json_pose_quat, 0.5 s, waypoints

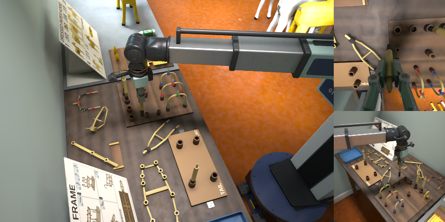R 782 -309 172, 0 0 -100, -1 -100 0, 14. Base. Camera 884 317 884, -20 -59 -79, -96 29 3
{"arm": {"position": [0.782, -0.309, 0.172], "rotation": [0.000, -1.000, 0.004, -0.001], "gripper": 0.014}, "base": [0.000, 0.000, 0.000]}

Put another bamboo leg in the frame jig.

{"arm": {"position": [0.679, -0.129, 0.182], "rotation": [0.002, -1.000, 0.004, 0.000], "gripper": 0.000}}
